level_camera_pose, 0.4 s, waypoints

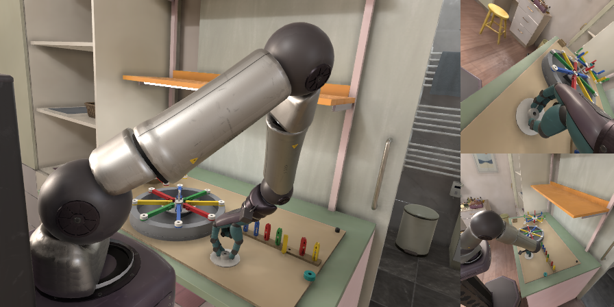R 25 456 692, 0 100 0, -88 0 48, 18, tips 15 28 124, 24 61 125, 6 61 125, -10 40 64, -21 39 57. Base. Camera 483, 2 26 97, 100 -8 0
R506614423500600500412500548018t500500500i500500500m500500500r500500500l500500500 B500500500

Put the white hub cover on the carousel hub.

R505607424500600500412500548003t501510498i499492498m500495498r500500495l501500497
